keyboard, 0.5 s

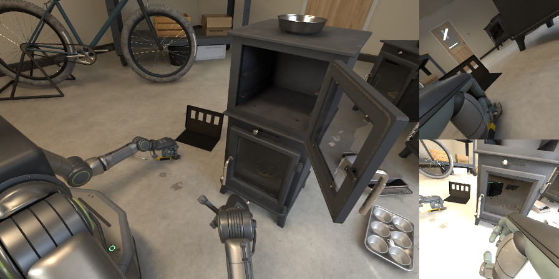R 53 658 461, -34 90 25, 59 0 81, 11, tips 21 35 128, 21 76 130, 8 52 89, -12 48 78, -26 46 71. L -182 897 1054, 30 93 24, -72 38 -58, 0, tips 25 -52 95, 21 -56 148, 7 -52 89, -12 -48 78, -27 -46 71. Camera 921, 2 59 81, 100 -3 0

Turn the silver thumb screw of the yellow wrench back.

R> x1 L> a5 s1 index 0 -2 0
